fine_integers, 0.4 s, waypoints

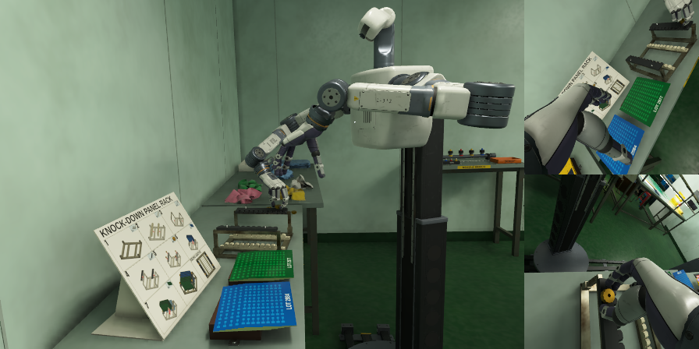R 389 -243 954, 0 0 -100, -54 84 0, 33, tips 15 23 124, 24 71 126, 6 71 126, -10 40 66, -22 40 59. L 476 294 1174, 0 0 -100, -64 77 0, 96, tips 15 12 123, 21 -106 124, 4 -106 125, -13 -107 122, -28 -104 102. Base. Camera 816 1234 1336, -24 -96 -16, -97 25 -5
38898,-24335,95355,-8833,30110,13,3336,1496,2257,12435,2394,7090,12558,626,7096,12568,-1025,4019,6588,-2167,3956,5934,47626,29396,117428,10693,-29537,59,9600,1510,1199,12309,2107,-10567,12423,400,-10621,12529,-1252,-10688,12155,-2813,-10439,10221,0,0,0

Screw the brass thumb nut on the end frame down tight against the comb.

38892,-24385,95287,-22017,22421,-4,3327,1531,2251,12433,2392,7096,12556,624,7090,12571,-1031,4021,6556,-2094,3953,5887,47658,29415,117415,10693,-29532,80,9600,1510,1198,12309,2107,-10567,12423,400,-10621,12529,-1252,-10688,12155,-2813,-10439,10221,3,-6,-2
